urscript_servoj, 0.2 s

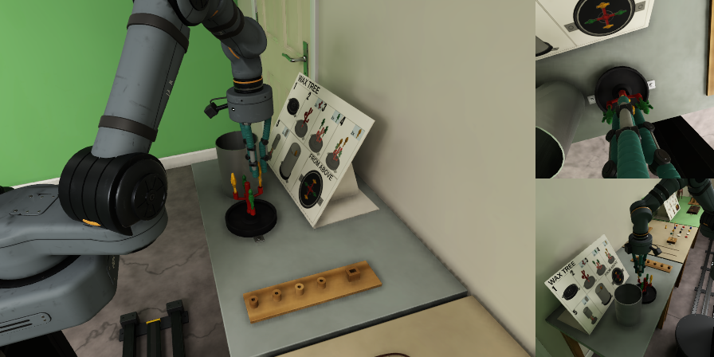R joints 20 -71 36 92 -18 63 5, 461 249 932, -1 -3 -100, 49 -87 3, 17. Torso joints 755. Base. Camera 308 -492 1389, 20 82 -54, 96 -28 -7
servoj([0.3540, -1.2414, 0.6333, 1.5974, -0.3184, 1.1007, 0.0859])
rq_move(222)
set_torso([0.755])
set_base([0.000, 0.000, 0.0000])

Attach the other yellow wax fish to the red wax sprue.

servoj([0.3578, -1.2450, 0.6443, 1.6008, -0.3121, 1.0828, 0.0921])
rq_move(233)
